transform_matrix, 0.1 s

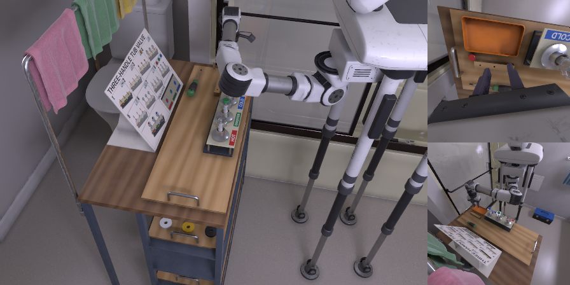R 574 -267 137, -1 1 -100, -15 99 1, 36. Camera 663 1103 1096, -2 -69 -72, -100 1 2
matrix: -0.989 -0.146 -0.006 0.574 -0.146 0.989 0.006 -0.267 0.005 0.006 -1.000 0.137; gripper: 0.036

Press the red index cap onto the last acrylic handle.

matrix: -0.989 -0.146 -0.002 0.574 -0.146 0.989 -0.001 -0.319 0.002 0.000 -1.000 0.109
